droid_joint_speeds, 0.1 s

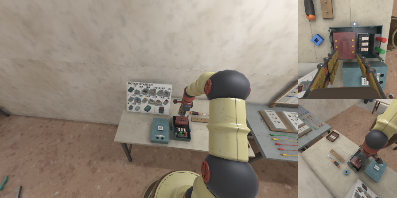R joints 12 16 35 90 1 39 87, 578 -117 161, -1 1 -100, -99 17 1, 52. Torso joints 262. Base. Camera 57 184 972, 66 -4 -75, -6 -100 0

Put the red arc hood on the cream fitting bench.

[0.06, 0.10, 0.01, -0.07, 0.00, -0.04, -0.06, 0.61, 0.000, 0.000, 0.000, 0.00]
